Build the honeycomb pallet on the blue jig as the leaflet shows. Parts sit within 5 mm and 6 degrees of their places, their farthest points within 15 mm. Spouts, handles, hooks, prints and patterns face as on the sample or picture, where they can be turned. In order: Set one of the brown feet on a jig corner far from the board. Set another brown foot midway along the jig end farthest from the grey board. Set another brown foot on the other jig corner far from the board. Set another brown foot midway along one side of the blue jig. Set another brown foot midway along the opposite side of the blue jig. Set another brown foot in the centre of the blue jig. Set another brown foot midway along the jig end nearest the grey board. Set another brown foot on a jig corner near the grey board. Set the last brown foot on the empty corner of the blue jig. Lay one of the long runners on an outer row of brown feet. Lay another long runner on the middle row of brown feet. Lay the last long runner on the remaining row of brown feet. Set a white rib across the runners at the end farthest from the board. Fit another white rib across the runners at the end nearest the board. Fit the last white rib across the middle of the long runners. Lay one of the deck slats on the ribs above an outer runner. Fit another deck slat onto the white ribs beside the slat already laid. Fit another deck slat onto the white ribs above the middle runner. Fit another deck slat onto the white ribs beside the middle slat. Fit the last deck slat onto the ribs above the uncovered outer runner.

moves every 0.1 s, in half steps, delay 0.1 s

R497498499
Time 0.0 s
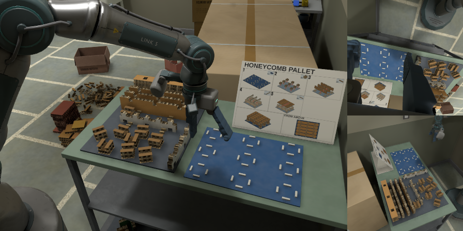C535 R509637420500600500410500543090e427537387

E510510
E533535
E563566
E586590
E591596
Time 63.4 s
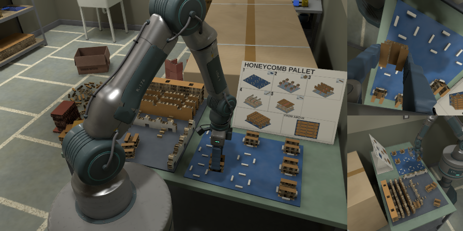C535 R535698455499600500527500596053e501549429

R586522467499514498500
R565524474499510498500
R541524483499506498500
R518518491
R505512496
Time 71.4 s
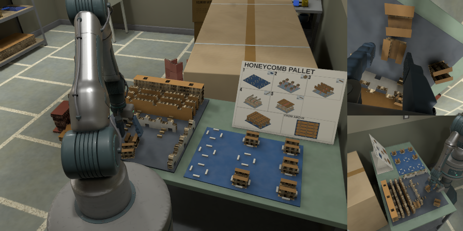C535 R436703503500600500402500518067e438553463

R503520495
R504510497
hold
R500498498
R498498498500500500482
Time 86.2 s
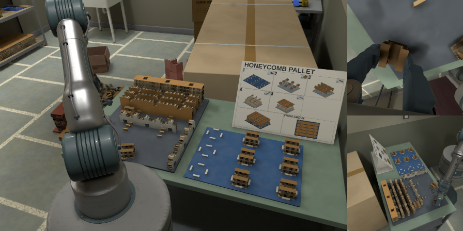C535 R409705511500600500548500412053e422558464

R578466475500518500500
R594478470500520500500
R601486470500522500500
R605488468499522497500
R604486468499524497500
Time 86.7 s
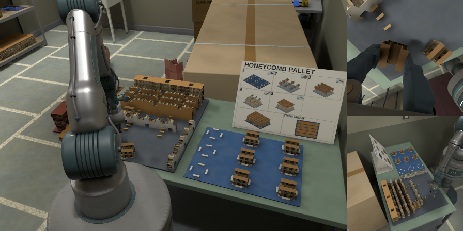C535 R427697505499600501535501406053e435549459

R604486466499524498500
R605486466500522498500
R607488466500522498500
R604488468500524498500
R604488468498524498500
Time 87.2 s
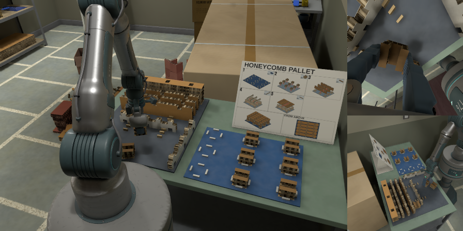C535 R458694496499600501512501401053e452545453

R604486467498522498500
R607486468500522498500
R605488468500524498500
R604492468500524498500
R605498468500522498500
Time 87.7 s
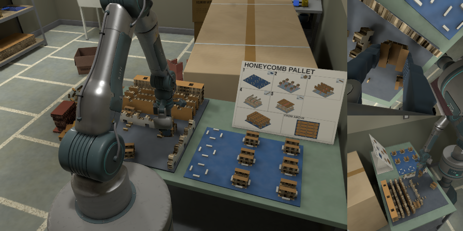C535 R487691488499600501489500401053e469543447

R603510470500522498500
R598524471500522498500
R590540472500520498500
R580552475499518498500
R562552482499512498500
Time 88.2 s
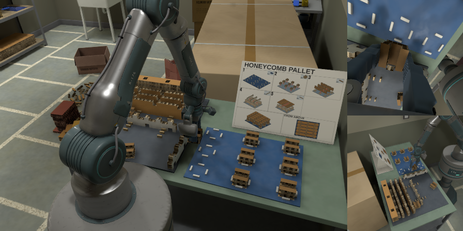C535 R513696480499600500469500405053e486549443

R540544488499508498500
R519528493
R505516496
hold
hold
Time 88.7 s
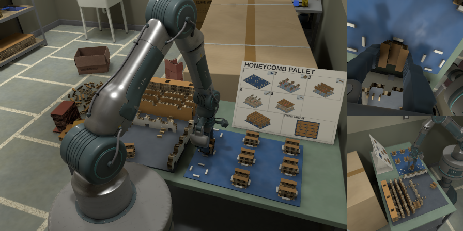C535 R523706477500600500463500407053e495557446

hold
R500502500
R502506499
R501510497
R501512497502500499500
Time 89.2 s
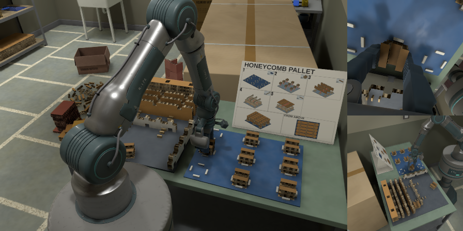C535 R523708478500600500463500407053e496558447

R499512498
R499508498
R499502498
hold
hold
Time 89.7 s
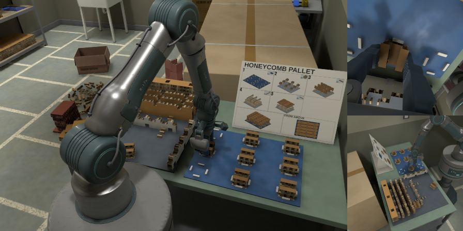C535 R523710478500600500463501407053e497560448

R499500498500500500510
hold
hold
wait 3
R499492496
R499484496
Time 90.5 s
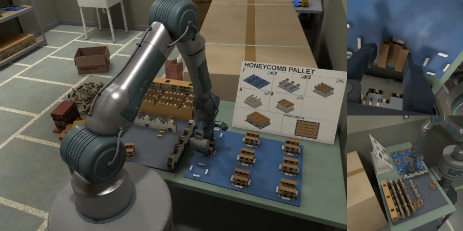C535 R523711478500600500463500407064e497560448

R497464497
R492444501500504500500
R476438514500512500500
R457442531500520500503
R440456547500528500500
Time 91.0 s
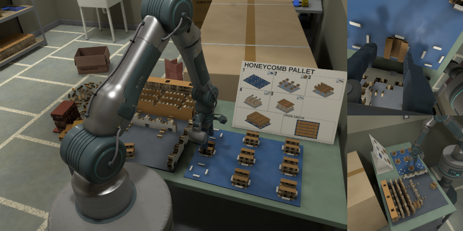C535 R522702478501600500461501408064e491553444

R430468557501532502504
R425478562501534502500
R424486563501536502500
R423492561501536502500
R424496559501536501500
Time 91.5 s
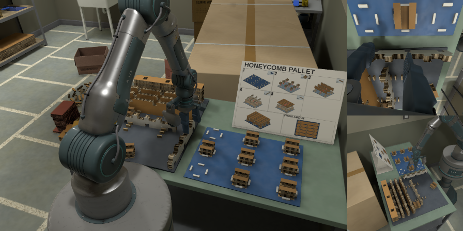C535 R502693495501600500434501425068e477548449

R424498560501536501500
R424498561502536501500
R424496561502536501500
R425496561502536501500
R425498561502536501500
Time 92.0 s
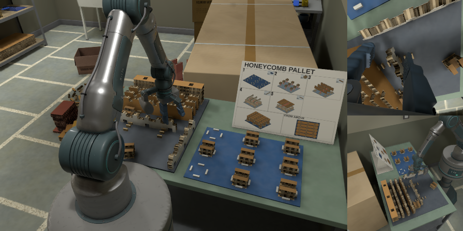C535 R482692512501600500413501451068e464551458

R426498560501536503500
R426498559501534503500
R425498561502534501500
R424498560500536500500
R424498562500536502500
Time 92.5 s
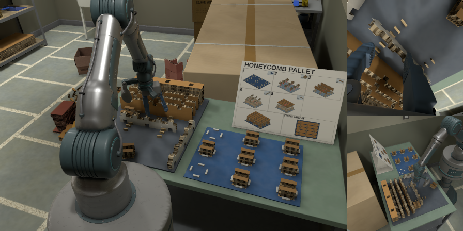C535 R462693529501600500401501483068e453557466

R424498561502536502500
R424498560502536500500
R424500561502534500500
R426504560502534502500
R431514557502534502500
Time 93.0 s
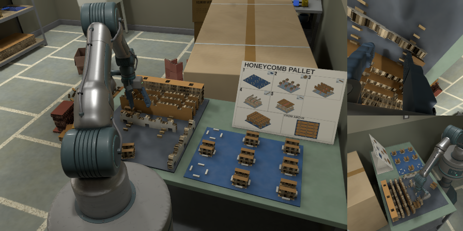C535 R441693546501600499401501517068e441567474

R436522550502530501500
R451522536503522501500
R470514522503514501500
R487504510
R496500502500502500500
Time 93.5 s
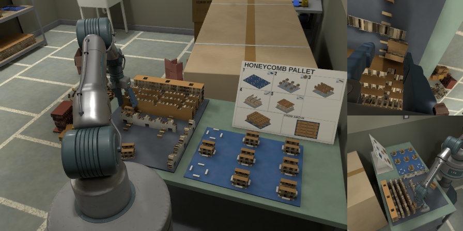C535 R427698558501600500408501539068e434580480

hold
hold
R500502496
R500510496
R501522497
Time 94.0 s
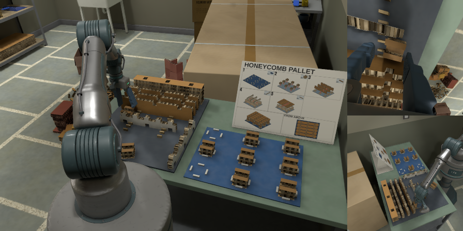C535 R426699559500600500409500541068e433581480

R502530499
R503534497
R502530495
R502520495
R503510497
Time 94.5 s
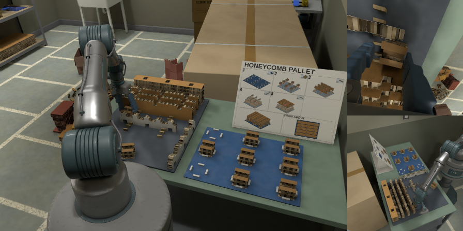C535 R426707559500600500409500541068e433586483

R501502497
hold
R498496496502500499481
hold
hold
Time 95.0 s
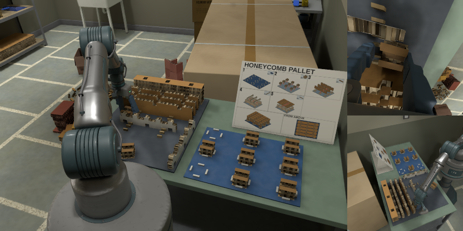C535 R426709559501600500409500541068e433587483

hold
hold
R501498497500500500493
R501498497500500500504
hold
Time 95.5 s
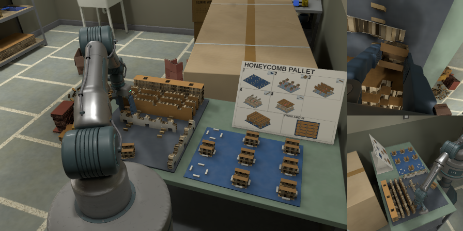C535 R426709559501600500409500541054e433587483

hold
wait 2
R499488498
R499476498
R501452497
R506432493
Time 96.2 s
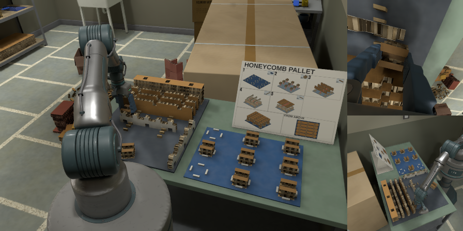C535 R426707559501600500409500541054e434586482

R521424488
R541434479
R567458470500498500500
R588478461
R598490454
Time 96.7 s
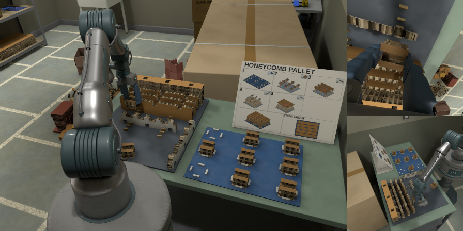C535 R438691554500600501408500540054e439572476

R600492454
R600494454
R600496454499498498500
R600498454
R600496454
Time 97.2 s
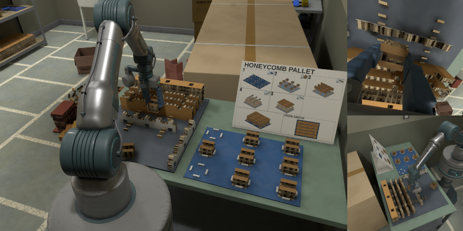C535 R465690542500600501408500539054e453564471

R600496455
R600496455
R600496455500498500500
R600498453
R602500453
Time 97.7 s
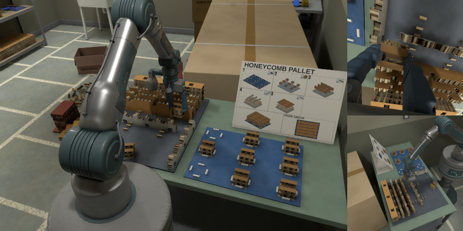C535 R493690531500600501408499538054e468561465

R600502454
R596512455
R593524457499498498500
R586540462
R577548466
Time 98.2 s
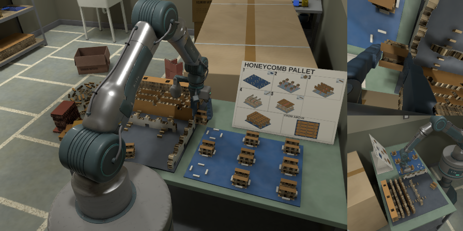C535 R519694519500600501407500538054e484563460

R556550473
R537542480
R517528489
R505514496
hold
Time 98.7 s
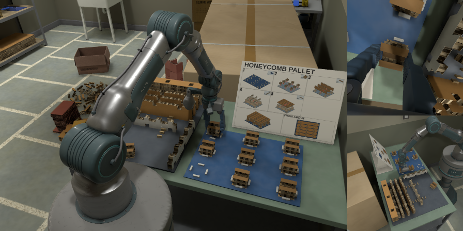C535 R531706514500600500407500538054e493572460

hold
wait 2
R498500496
R498504496
R498510496
R501512497
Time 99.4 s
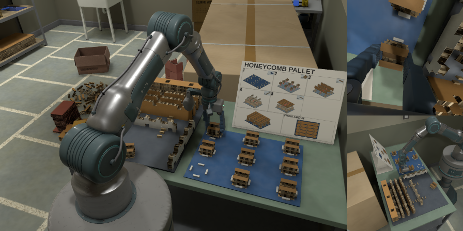C535 R531707514500600500407500538054e494573461

R501510497
R499506498
R498502496
hold
hold
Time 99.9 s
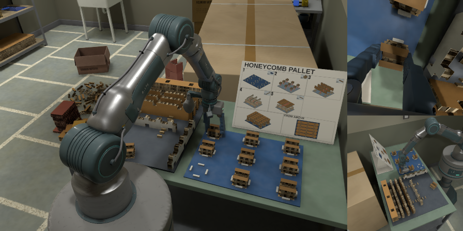C535 R531710514501600500407500538054e494575462

hold
R499498498500500500510
hold
hold
hold
hold
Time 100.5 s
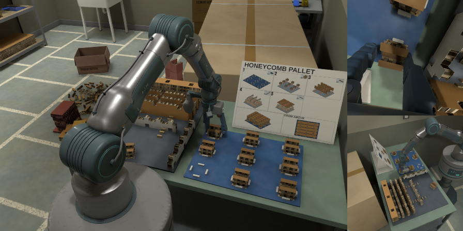C535 R531710514501600500407500537064e494575462

hold
R498494496
R497486497
R495472498
R490458497500502500500
R475448493500508500500
R458448487500516500503
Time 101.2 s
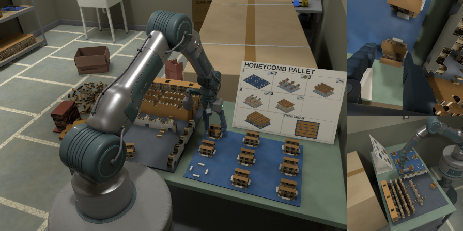C535 R530705514501600500408501538064e493571460

R436456482500524500500
R416468478500530500500
R407480476500534500500
R406488474501536502500
R407496474500534503500
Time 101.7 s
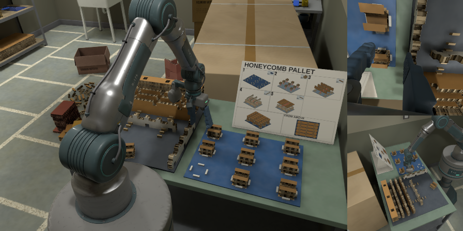C535 R511695510501600501419501559067e481558457

R407500473498534501500
R407502475499536501500
R404502474501536501500
R405502475502534501500
R406502474499534502500
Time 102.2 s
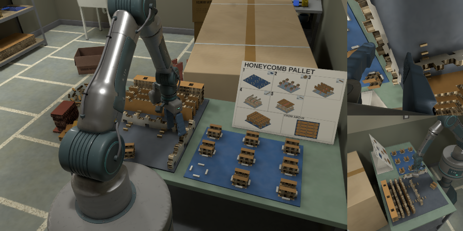C535 R486696504501600500443500582067e468551456

R408504475499534502500
R407504475501534503500
R405502473501536503500
R405502474499536502500
R409502476500534500500
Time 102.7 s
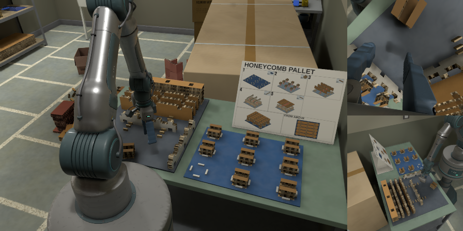C535 R460698497500600501472500596067e454547456

R419502479500530500500
R438500483500522502500
R459500488500516502500
R480500493
R494498496
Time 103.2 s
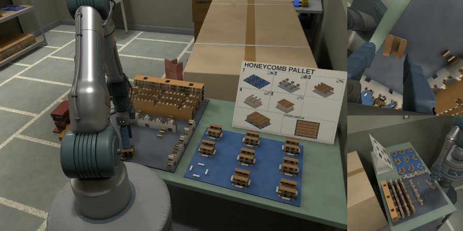C535 R441698493501600500497500600067e442546456

hold
hold
R500504498
R500512498
R500522496
